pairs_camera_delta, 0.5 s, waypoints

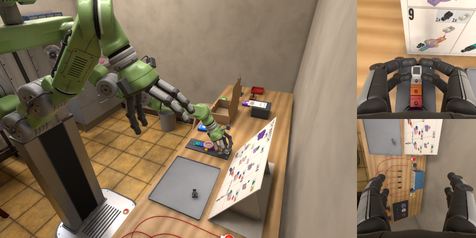R -40 3 493, 47 79 39, 81 -21 -54, 126, tips 18 -74 147, 18 74 147, -18 74 147, -18 -74 147. L 263 165 1065, 57 80 18, -46 49 -74, 4, tips 18 12 128, 18 -8 127, -18 -17 131, -18 17 131. Base. Camera 748, -5 -85 -53

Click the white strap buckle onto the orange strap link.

R: position x=+0 y=+0 z=+0 | L: position x=-1 y=-2 z=-1 grip=+13 thumb thumb_x=+0 thumb_y=+6 thumb_z=+3 index index_x=+0 index_y=-9 index_z=+3 middle middle_x=+0 middle_y=+0 middle_z=-1 ring ring_x=+0 ring_y=-1 ring_z=-1 | base forward=+0 left=+0 turn_left=+0.0
